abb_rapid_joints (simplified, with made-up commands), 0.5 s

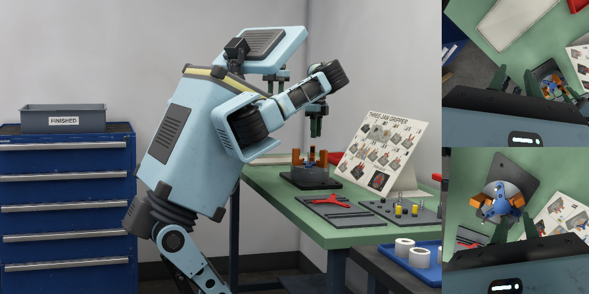R joints 143 -1 -105 76 -61 83 127, 487 69 185, 1 0 -100, 83 56 0, 31. L joints 149 59 -91 97 111 -114 -109, 455 360 306, 0 0 -100, 49 -87 0, 38. Torso joints 406. Base. Camera -628 -1768 487, 36 92 -17, 93 -36 1
T_ROB_R: MoveAbsJ [143.2,-1.5,-105.3,75.7,-60.6,82.5,127.4], v10, fine, tool0;
T_ROB_R: g_MoveTo 30.8;
T_ROB_L: MoveAbsJ [148.6,59.1,-91.0,96.7,110.5,-114.0,-108.6], v10, fine, tool0;
T_ROB_L: g_MoveTo 38.3;
Set_torso [405.6];
Set_base [0.0,0.0,0.0];

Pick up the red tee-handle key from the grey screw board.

T_ROB_R: MoveAbsJ [146.3,19.3,-108.9,93.1,-63.1,81.0,132.3], v300, fine, tool0;
T_ROB_R: g_MoveTo 38.0;
